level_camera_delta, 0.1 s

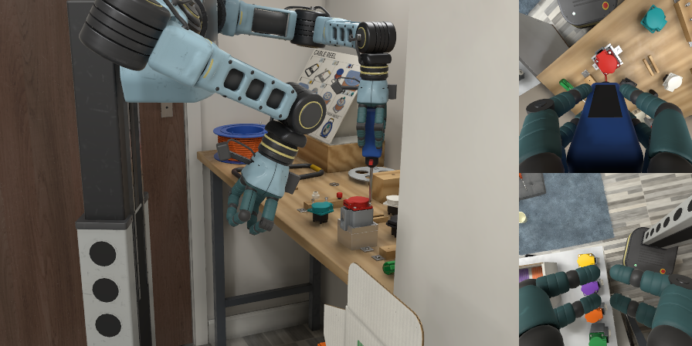R -37 379 980, -43 90 -8, -17 0 98, 9, tips 19 -13 109, 19 12 109, -19 13 109, -19 -13 109. L 244 324 1395, 0 100 0, 26 0 97, 31, tips 19 24 130, 19 -24 130, -19 -25 130, -19 26 131. Base. Camera 575, 0 28 96, 100 1 0

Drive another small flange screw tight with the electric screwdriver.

R500500500t500500500i500500500m500500500r500500500 L501503501500500500485t499477491i504536482m504538480r504461480 B500500500
